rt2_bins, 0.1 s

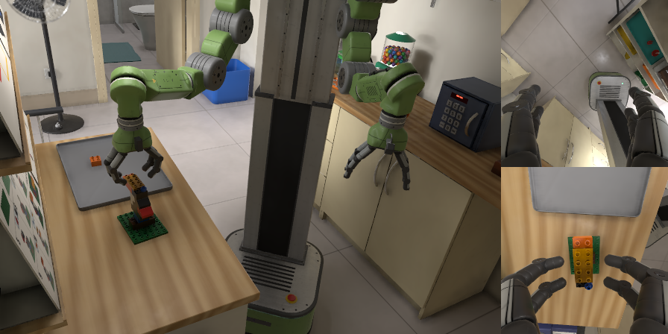R 492 -320 143, 0 -1 -100, -75 66 0, 55, tips 18 -36 136, 18 36 136, -18 36 136, -18 -36 137. L 354 292 205, 0 0 -100, 0 -100 0, 126, tips 18 74 147, 18 -74 147, -18 -74 147, -18 74 147. Base. Camera 1341 169 781, -83 -18 -53, -25 96 7

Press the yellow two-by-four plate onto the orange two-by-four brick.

0 123 130 137 128 128 128 141 128 128 128 128 128 128 128 128 129 128 128 128 128 128 128 128 128 128 0 128 128 128 128 128 128 128 128 128 128 128 128 128 128 128
